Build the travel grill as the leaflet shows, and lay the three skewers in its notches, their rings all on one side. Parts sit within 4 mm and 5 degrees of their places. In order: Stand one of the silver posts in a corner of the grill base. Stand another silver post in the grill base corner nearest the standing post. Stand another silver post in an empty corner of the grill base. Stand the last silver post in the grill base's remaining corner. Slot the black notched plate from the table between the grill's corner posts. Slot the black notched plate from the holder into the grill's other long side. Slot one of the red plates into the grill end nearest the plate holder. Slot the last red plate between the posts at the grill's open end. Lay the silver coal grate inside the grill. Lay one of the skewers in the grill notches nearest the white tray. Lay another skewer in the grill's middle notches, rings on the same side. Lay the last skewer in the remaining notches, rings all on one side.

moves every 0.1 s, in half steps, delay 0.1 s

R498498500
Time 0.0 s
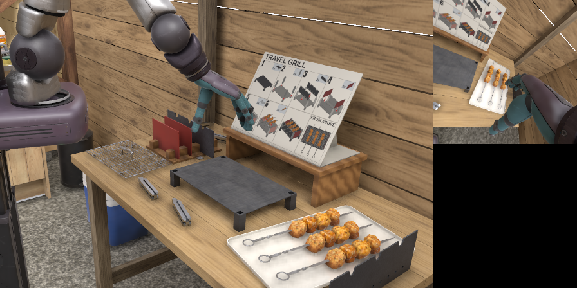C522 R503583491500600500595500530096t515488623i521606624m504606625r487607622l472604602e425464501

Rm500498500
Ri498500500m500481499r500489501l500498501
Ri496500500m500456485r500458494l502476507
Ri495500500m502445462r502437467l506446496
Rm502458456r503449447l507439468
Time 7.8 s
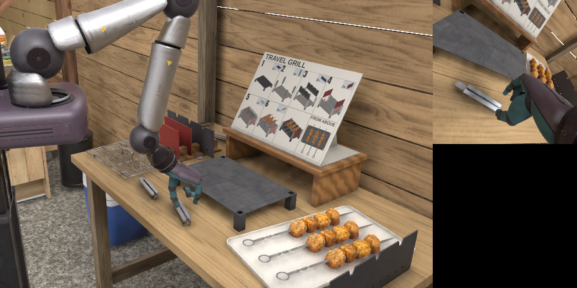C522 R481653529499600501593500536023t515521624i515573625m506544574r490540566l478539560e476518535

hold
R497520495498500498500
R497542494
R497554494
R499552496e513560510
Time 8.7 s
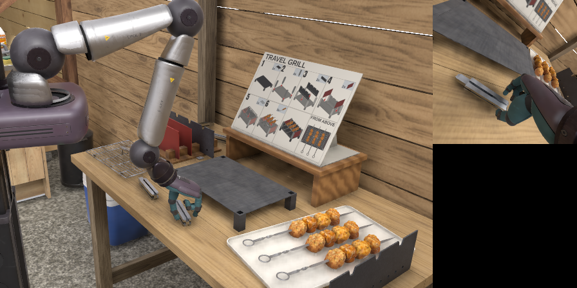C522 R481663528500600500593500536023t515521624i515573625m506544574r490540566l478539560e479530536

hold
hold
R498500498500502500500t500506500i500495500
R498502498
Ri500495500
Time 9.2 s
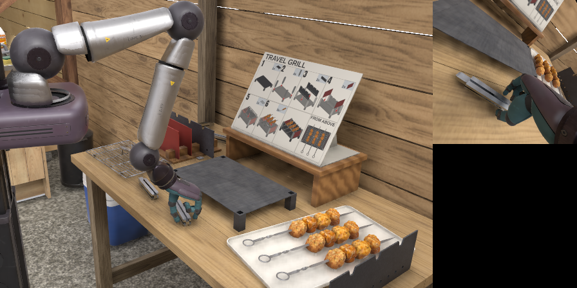C522 R481665528500600500593500536022t515522624i515572625m506544574r490540566l478539560e479532537

Rt500504500i500495500
R498502500t500504500i500495500
Rt500499500i500495500
Ri500494500
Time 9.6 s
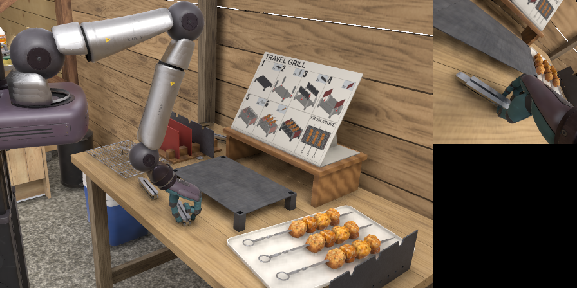C522 R480665528500600500594500535013t515527625i516566626m506544574r490540566l478539560e479532537

R498502498i500494500
Rt500504499i500497499
Rt501511498i501493497m500500498r500500498l501500498
Rt501516496i502489495m500500497r500500497
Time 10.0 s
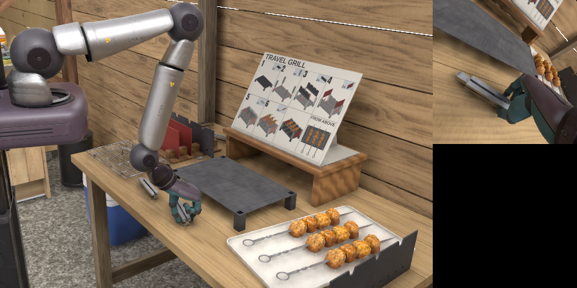C522 R480666528500600500594500535012t515526624i516561626m506544574r490540566l478539560e479533537

Rt501516496i502487495l501500497
Ri502487496m500500497r500500497
Rm500500497r500500497l501500497
R500494500m500500497
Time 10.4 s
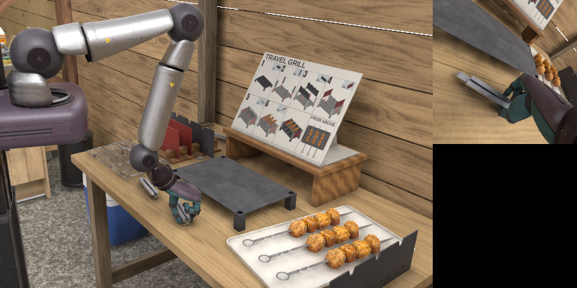C522 R480666528500600500594500535010t515528624i516561625m506544571r490540563l479539557e479533537

R500486500498500500500m500500497r500500497l500500498
R497468504494500497500m500500497l500500498
R495448507491500495500
R492432515487500494500m500500497r500501498l500501498
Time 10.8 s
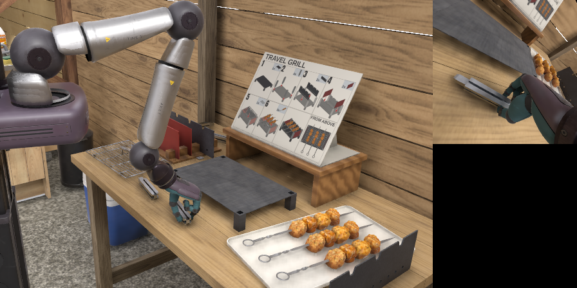C522 R480664528501600499594500535010t514528624i516561625m506544567r490540560l479539554e479531538

R489420523483500494500
R486418532481500493500t503514496m500500497r500501498
R483422538483500494500
R482432540485500494500m500501498r499501499l500501499
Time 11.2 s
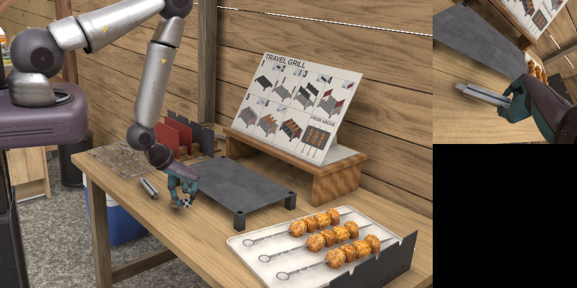C522 R479651532505599488593500536010t515528624i516561625m506544564r490541557l479540552e467514548

R483444538489500494500
R485456534490500497500
R486468530492500497500i502488496r500502499l500501499
R489474525
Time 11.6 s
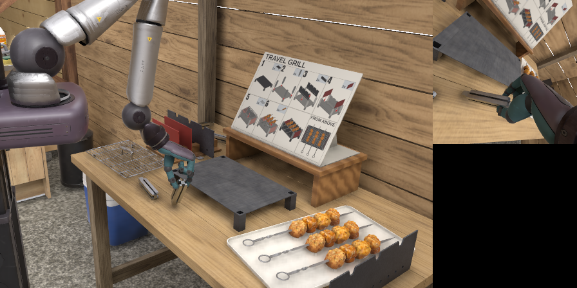C522 R477642539507598481593500536010t516528624i516561625m506545562r490542557l478541551e456505555

R489480523
R489482521498500500500
R489484519
R492484517
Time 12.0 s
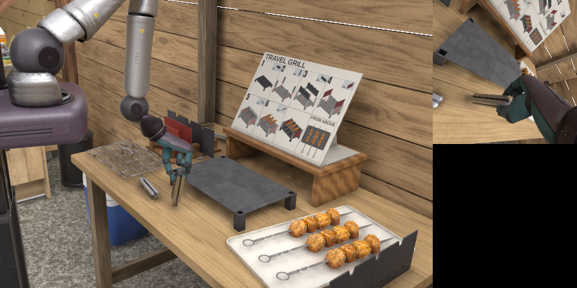C522 R475639542508598480593500536010t516528624i516561625m506545562r490543556l478542551e452503558

R494484511
R497480508t500514497i502487496
R498474502
R498462502
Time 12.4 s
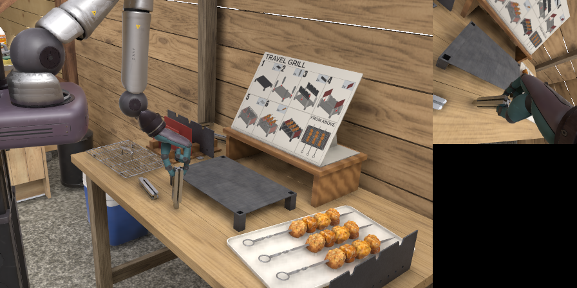C522 R474637545508597479593500536010t516528624i516561625m506545562r490543556l478542551e449500559

R495448505500498500500
R495432520496496497500
R491416533495494495500
R489408553491490495500
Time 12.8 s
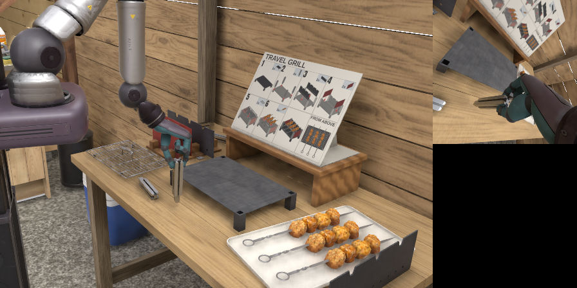C522 R474628547509597478593500537010t516529625i516562626m506545562r490543556l478542551e439489556

R484406571487486492500
R482416588485482492500
R480432606483480490500
R476450616483478490500
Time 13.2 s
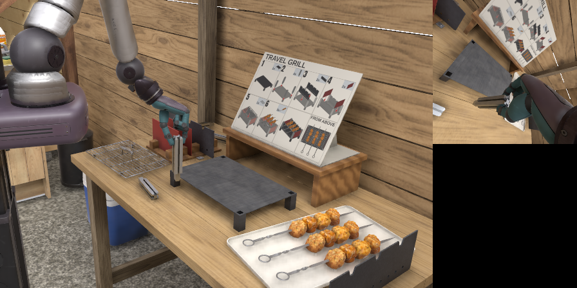C522 R473615556514595473590499543010t516529625i516562626m506545562r490543556l478542551e421480555

R475470622481478489500
R474488616481478489500
R478504606481480489500
R481518584485484492500
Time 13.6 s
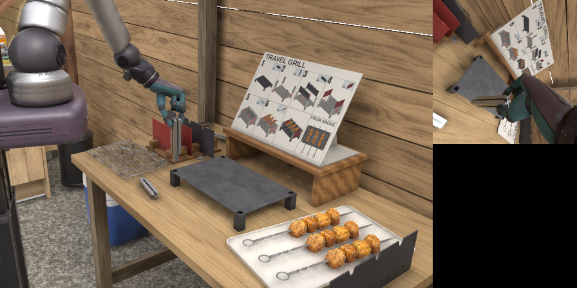C522 R470609576524591465584499554010t516529625i516562626m506545562r490543556l478542551e403481561

R486530561489488494500
R491538535495492495500
R496542518e488546541
R497538504e489540535
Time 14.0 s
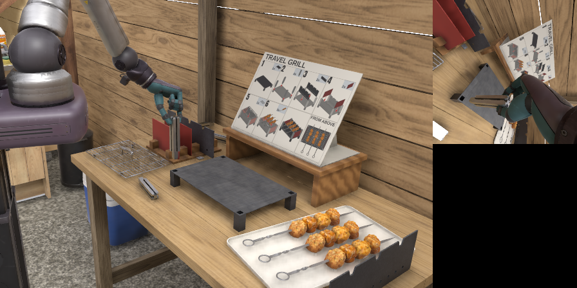C522 R468614588530587461580500561010t516529625i516562626m506545562r490543556l478542551e400487568

R498528500e493530525
R498516498e498518514
R498506498e499510506
hold
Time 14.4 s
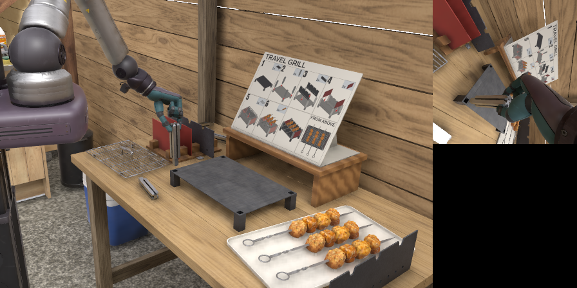C522 R468619589531587461579499561010t516529625i516562626m506545562r490543556l478542551e399493572

hold
hold
hold
hold
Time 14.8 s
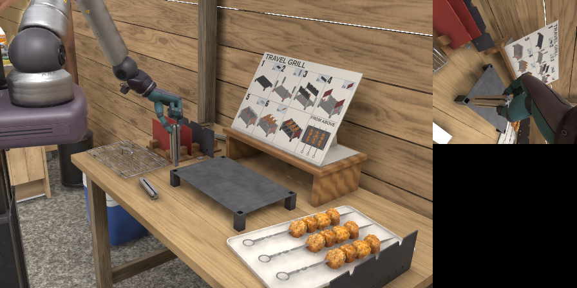C522 R468620589531587461579499561010t516529625i516562626m506545562r490543556l478542551e399493573

R499496496
hold
hold
hold
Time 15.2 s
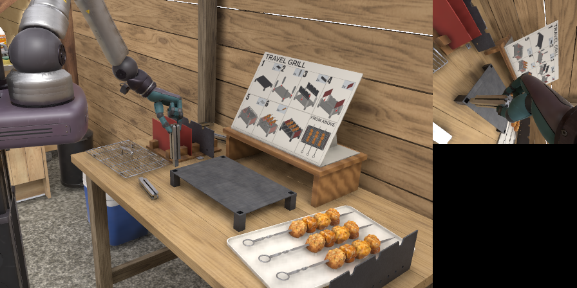C522 R468620589531587461579499561010t516529625i516562626m506545562r490543556l478542551e399493573

R497498495
R496502497
R494504497
R494506497
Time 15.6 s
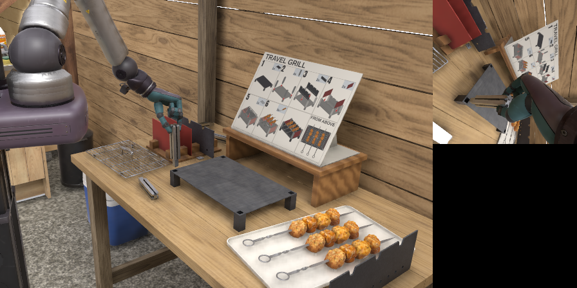C522 R468620589531587461579499561010t516529625i516562626m506545562r490543556l478542551e399493573

R494506497
R494504497
R496502497
hold
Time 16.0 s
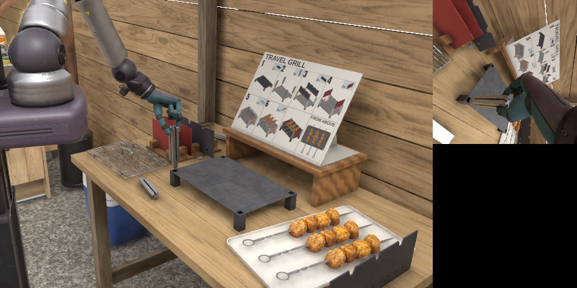C522 R467622589531587461579499561010t516529625i516562626m506545562r490543556l478542551e398495574

hold
hold
hold
R498500498500498498500
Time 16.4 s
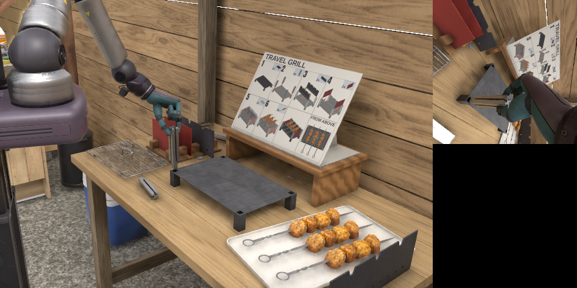C522 R467622589531587461579499561010t516529625i516562626m506545562r490543556l478542551e398495574

R498502498
R498506500
R500506500502500498500
R500508500
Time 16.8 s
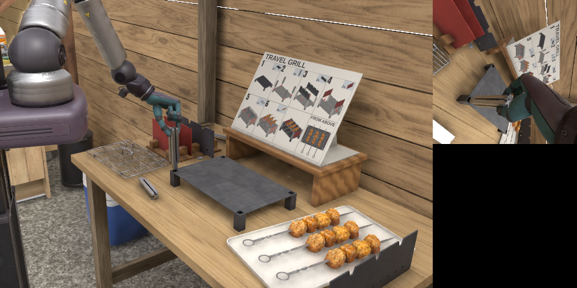C522 R467623589532587461579499562010t516529625i516562626m506545562r490543556l478542551e398496575

R500508498
R501508496502500500500
R501508494502500502500
R501510492504500503500
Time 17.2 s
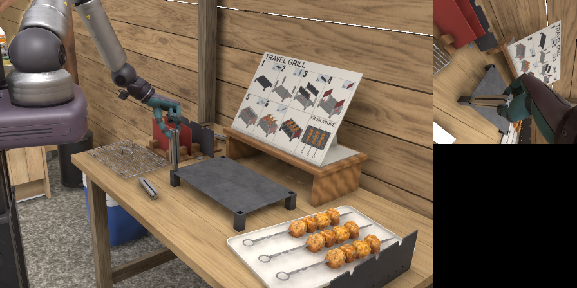C522 R467625589532587462579498562010t516529625i516562626m506545562r490543556l478542551e398498576

R503510492506500503500
R503510492506500503500
R503510492
R501510494
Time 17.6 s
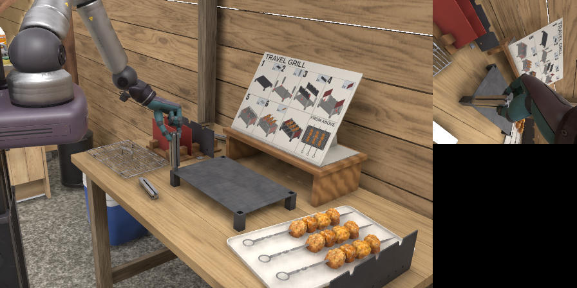C522 R468627588531588464579498562010t516529625i516562626m506545562r490543556l478542551e399499577

R501512496
R498510498
R498510498
R498510498
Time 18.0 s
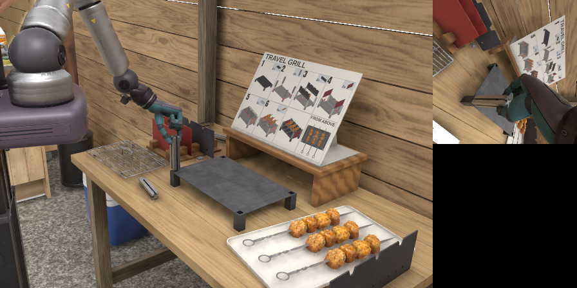C522 R468629588530588465579498562010t516529625i516562626m506545562r490543556l478542551e400501578

R498512498
hold
hold
R498496498
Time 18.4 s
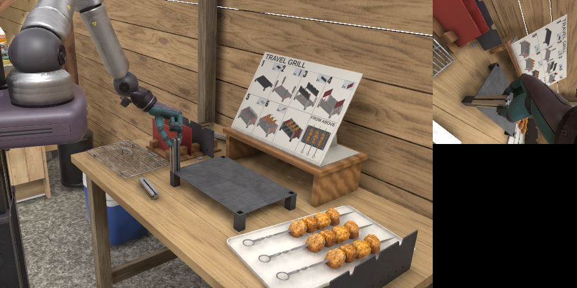C522 R468631588530588465579497562010t515529625i516562626m506545562r490543556l478542551e401503579

Rt501514496i501488496
hold
hold
hold
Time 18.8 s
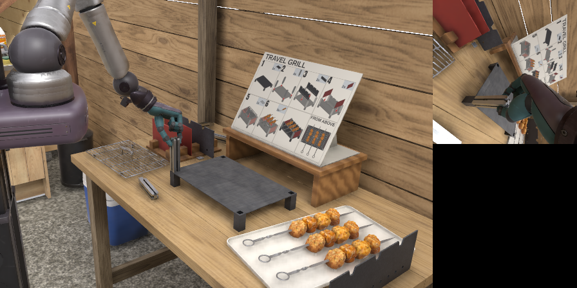C522 R468631588530589465579498562010t515529625i516562626m506545562r490543556l478542551e401502579

hold
R499498496t500510497i501491497
Rt500503499i500497499
Rt500499500i500501500
Rt500497500i500503500
Rt500495500i500506500m500500501
Rt500490500i500511500m500500502r500499502l500499501
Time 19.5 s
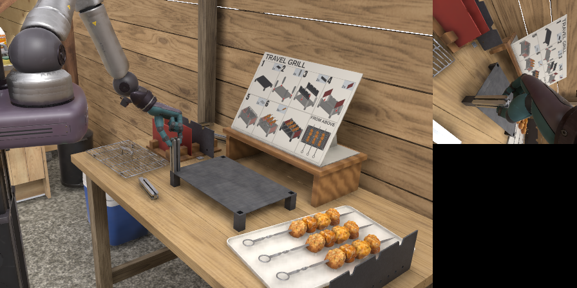C522 R468631588530588465579498562013t515527625i515565626m506545562r490543556l478542551e401502579

Rt500494500i500508500m500498507r500498506l501498505
Rt500497500i500504500m500499508r500498504l500498504
Rm500499508r500498506l501498506
Rm500500505r500499505
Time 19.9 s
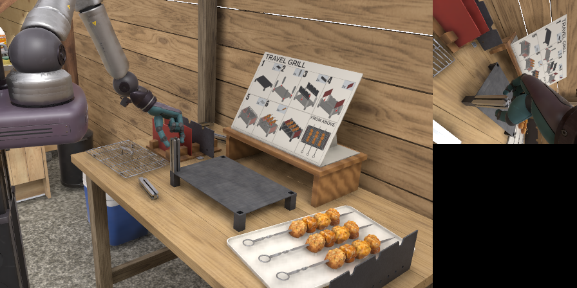C522 R468631588530588465579498562024t515520625i515573626m506544570r490541560l478540555e401502579

R500498498m500500503l501499504
hold
Rm500500501r500500501
R498496498r500500501
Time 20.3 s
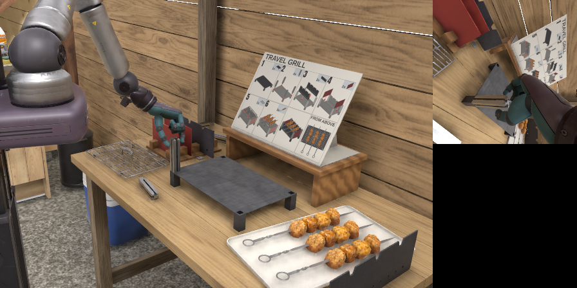C522 R468631588530588465579498562024t515520625i515573626m506544574r490540565l479539559e401502579

R498492498
R498472498
R499452496
R499440496
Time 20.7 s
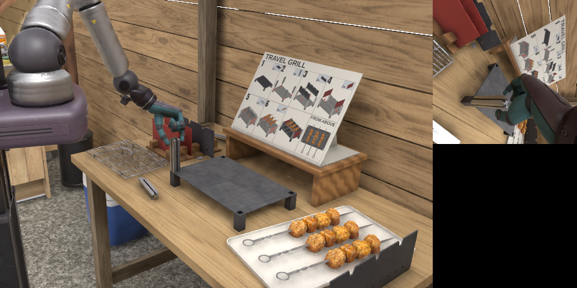C522 R468627588530589465579498562024t515520625i515573626m506543574r490540566l479539559e400499577

R501440496
R501450496
R500460498
hold
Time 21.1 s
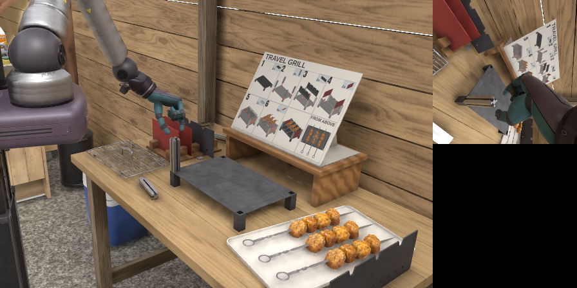C522 R468619588530589465579497562024t515520625i515573626m506543574r490540566l479539559e399492571

R499488496
hold
hold
hold
B500499502
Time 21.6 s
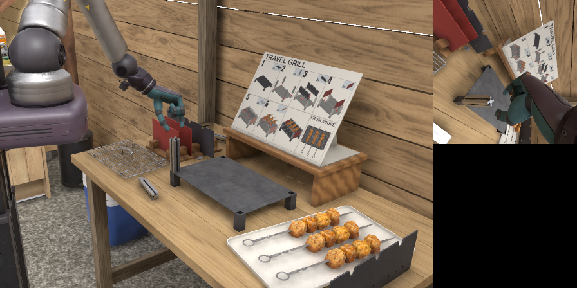C522 R468617588530589465579498562024t515520625i515573626m506543574r490540566l479539559e398491570

B499495511
B497488526
B495479543
B494473556
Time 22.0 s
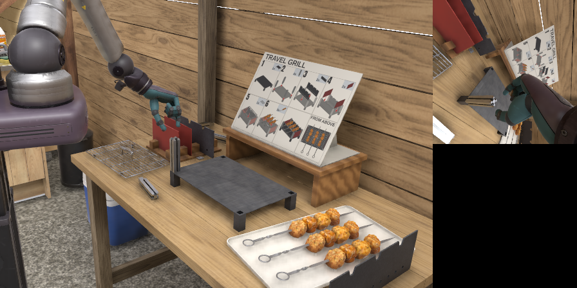C522 R463618589532588466575498566023t515520625i515573626m506543574r490540566l479539559e396491568

B493469563
B493468565
R500500500 B493470562
B495475553
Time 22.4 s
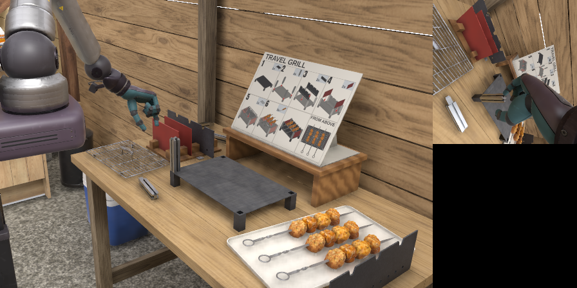C522 R444617587539589474559497580023t515520625i515573626m506543574r490540566l479539559e382491552

B496482540
B498489523
hold
hold
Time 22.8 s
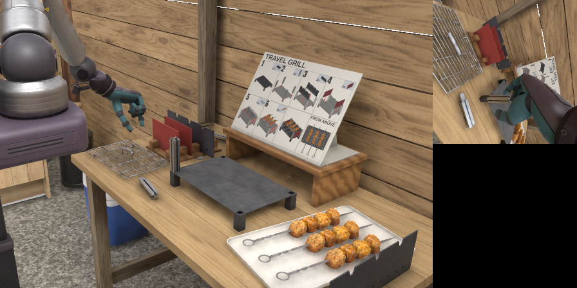C522 R438617586541588477553497585023t515520625i515573626m506543574r490540566l479539559e379491546

hold
hold
hold
hold
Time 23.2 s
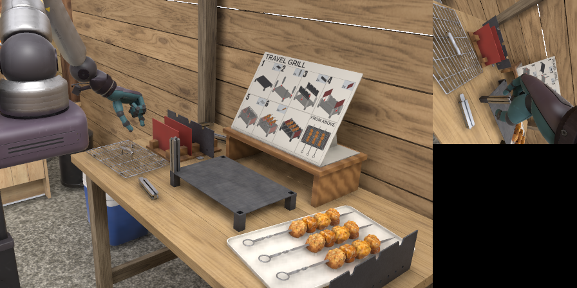C522 R438617587541588477553498585023t515520625i515573626m506543574r490540566l479539559e379491547

hold
hold
R510512487505508505500
R520526474511516512500
R530542460516524518500
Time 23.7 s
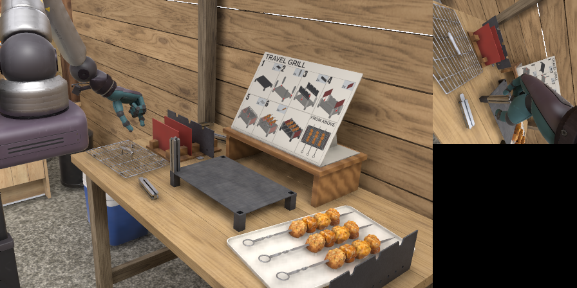C522 R438618586539589478555497584023t515520625i515573626m506543574r490540566l479539559e380492548

R537550453519528521500
R540558447521530523500
R542560445523532523500
R542560445523532523500
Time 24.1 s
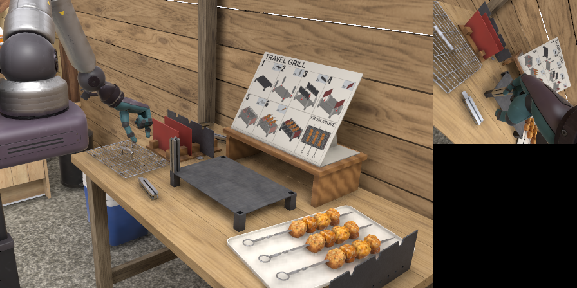C522 R443626580527594481566496575023t515520625i515573626m506543574r490540566l479539559e388494552

R540558445523534523500
R537556449523532523500
R535554450523530523500
R532554456519526521500
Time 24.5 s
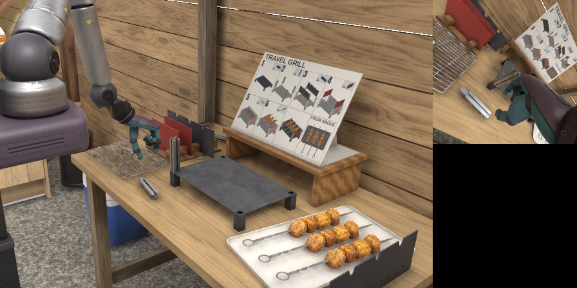C522 R449636571512599490579497561023t515520625i515573626m506543574r490540566l479539559e409499557

R527554461516522516500
R518556472513516512500
R510556483
R503548490
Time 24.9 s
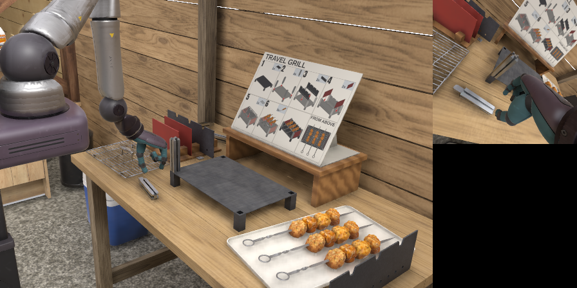C522 R454645565501600499587499550023t515520625i515573626m506543574r490540566l479539559e426507558

R501538494
R501522496
hold
hold
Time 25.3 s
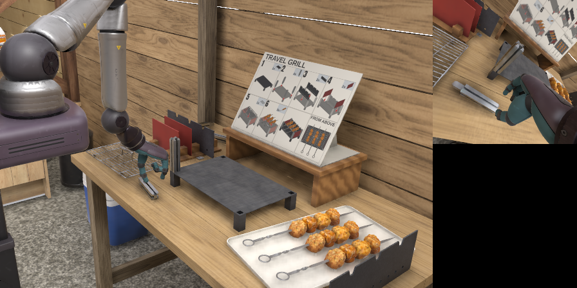C522 R454652565500600500588500548023t515520625i515573626m506543574r490540566l479539559e430514560

R500500498
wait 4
R500498500
hold
hold
hold
R496522499
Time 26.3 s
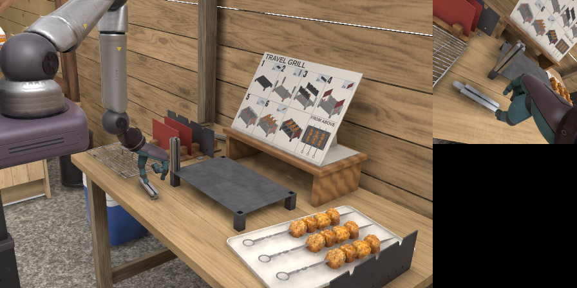C522 R454653565500600500588500548023t515520625i515573626m506543574r490540566l479539559e430515561

R492544501500502502500
R492556501
R494554499
R496544497500500500500
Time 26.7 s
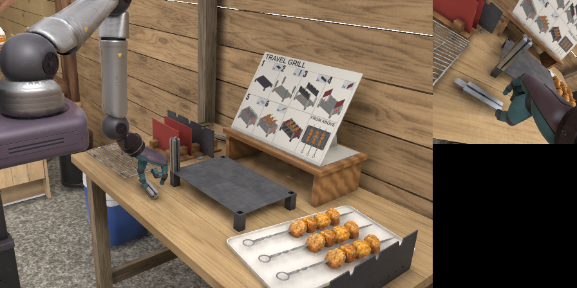C522 R453658565500600500588500548023t515520625i515573626m506543574r490540566l479539559e431520563

R498534498
R499522496
hold
hold
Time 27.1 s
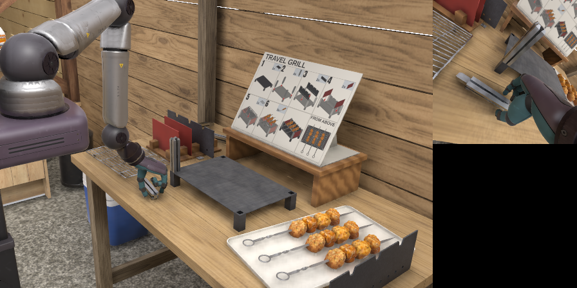C522 R453665565500600500588501548023t515520625i515573626m506543574r490540566l479539559e432527564

hold
R500498498
hold
Rt500505500i500495500
hold
R500500498500500498500t500505500i500494500
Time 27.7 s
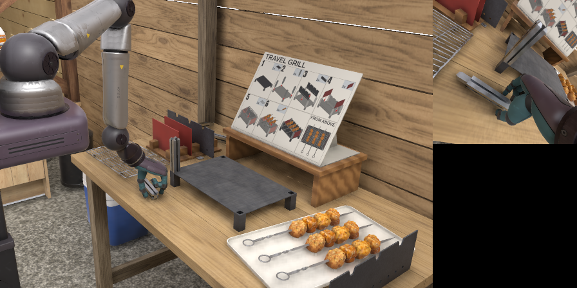C522 R453665565500600500588501548020t515522625i515571626m506543574r490540566l479539559e432527564

Rt500505500i500494500
Rt500504500i500494500
R500500498t500505500i500494500
Rt500499500i500494500
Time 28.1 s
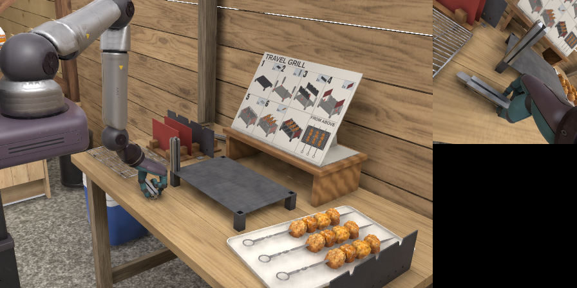C522 R453665565500600500588500548012t515527625i516564626m506543574r490540566l479539559e431528565

Rt500502499i500497499
R500500498t500507498i501493498m500500499r500500499l500501499
Rt501515496i502489496m500500497r500500497l500500498
R500500498t501517496i502487496l501500497
Rm500500497r500500497l501501497
